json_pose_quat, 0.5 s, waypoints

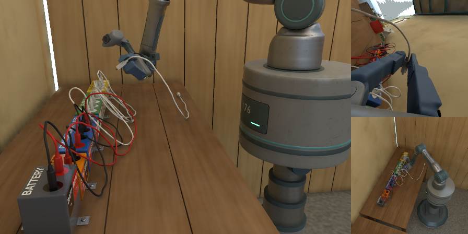R 507 -179 1006, 44 86 24, 44 -44 78, 11. Base. Camera 670 762 1160, -31 -89 -34, -95 33 0
{"arm": {"position": [0.507, -0.179, 1.006], "rotation": [0.062, -0.322, -0.525, -0.785], "gripper": 0.011}, "base": [0.000, 0.000, 0.000]}

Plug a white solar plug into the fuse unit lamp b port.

{"arm": {"position": [0.560, -0.292, 0.996], "rotation": [0.003, -0.529, -0.238, -0.815], "gripper": 0.000}}
